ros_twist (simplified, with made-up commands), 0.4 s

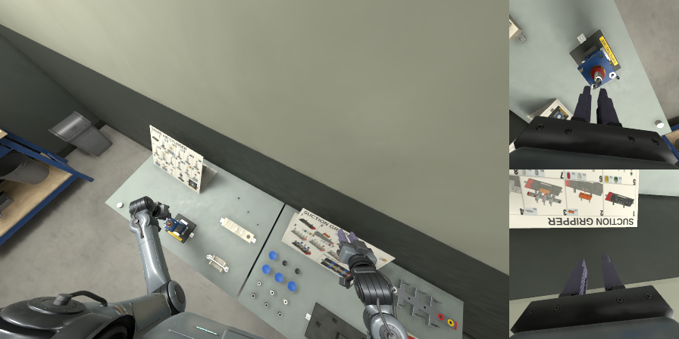R 363 -300 394, 71 0 -71, 0 100 -1, 30. L 261 493 187, 0 0 -100, -50 87 0, 16. Base. Head 15 64. Camera 220 16 1072, 42 11 -90, 26 -97 0

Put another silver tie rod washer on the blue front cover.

right_twist: {linear: {x: 0.000, y: 0.000, z: 0.000}, angular: {x: 0.00, y: 0.00, z: 0.00}}
right_gripper: {position: 0.030}
left_twist: {linear: {x: 0.008, y: -0.057, z: 0.094}, angular: {x: 0.00, y: 0.01, z: -0.12}}
left_gripper: {position: 0.021}
cmd_vel: {linear: {x: 0.000, y: 0.000}, angular: {z: 0.000}}
head: {pan: 0.00, tilt: 0.00}
